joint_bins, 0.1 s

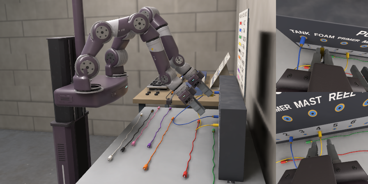R joints -25 26 40 92 42 -26 -21, 545 -37 128, 70 0 -72, 0 -100 1, 29. L joints -16 26 26 101 45 -22 -34, 572 102 182, 70 7 -71, 1 -100 -9, 12. Torso joints 782. Base. Camera 622 -1364 510, -27 94 -21, 96 27 -3

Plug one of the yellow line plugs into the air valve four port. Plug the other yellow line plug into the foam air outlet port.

128 128 128 128 128 128 128 79 129 131 125 125 131 130 124 1 128 128 128 128
